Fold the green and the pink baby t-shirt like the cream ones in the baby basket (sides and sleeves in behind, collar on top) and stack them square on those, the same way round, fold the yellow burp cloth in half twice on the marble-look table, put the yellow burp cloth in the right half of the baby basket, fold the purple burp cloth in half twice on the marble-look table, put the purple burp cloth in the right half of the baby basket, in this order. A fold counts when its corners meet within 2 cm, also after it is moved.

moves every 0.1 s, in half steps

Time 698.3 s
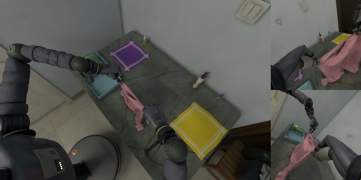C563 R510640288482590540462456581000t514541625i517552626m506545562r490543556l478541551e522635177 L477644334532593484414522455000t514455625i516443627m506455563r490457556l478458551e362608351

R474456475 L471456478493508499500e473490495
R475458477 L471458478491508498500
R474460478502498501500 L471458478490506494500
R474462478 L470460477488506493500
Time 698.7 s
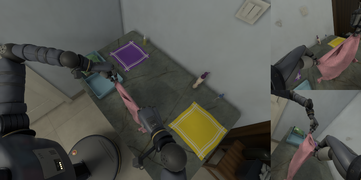C563 R505631283481590540462455581000t514541625i517552626m506545562r490543556l478541551e522631174 L471635329535591475412522458000t514455625i516443627m506455563r490457556l478458551e356607350

R474464478502498501500 L470460477488508493500
R474466478 L468460476487508494500
R474466475502498501500 L468462473487508494500
R472466474t507543474 L468462473488508493500
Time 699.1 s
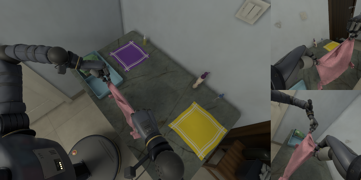C563 R499623278480589541461454580000t514541625i517552626m506545562r490543556l478541551e521628171 L464626323538586465411523461000t514455625i516443627m506455563r490457556l478458551e348609349

R471468476 L466462472488508493500
R472470477502498501500 L464462472488506493500
R474470475 L464462472488506493500
R475474477500498500500 L469466474488506493500
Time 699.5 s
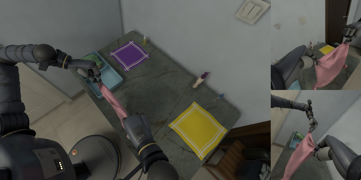C563 R493616273479589542460453579000t514541625i517552626m506545562r490543556l478541551e521626167 L456618316541580456411525463000t514455625i516443627m506455563r490457556l478458551e341611348

R477480481500498500500 L472472477490506494500
R483486486 L477478483493506496500
R489490491 L485486490494504498500
R495494496 L494492495
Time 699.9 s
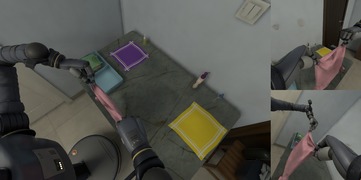C563 R489613270479589541460454579000t514541625i517552626m506545562r490543556l478541551e520625166 L452613313542576450410526465000t514455625i516443627m506455563r490457556l478458551e337613347

L500498497
R500500500 Le497492497
hold
hold
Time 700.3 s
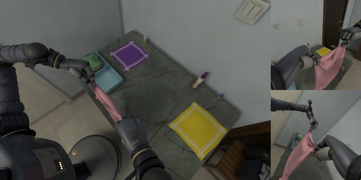C563 R489613270479589541460453579000t514541625i517553626m506545562r490543556l478541551e520624166 L452613312542576450410526465000t514455625i516443627m506455563r490457556l478458551e337612346

hold
hold
hold
hold
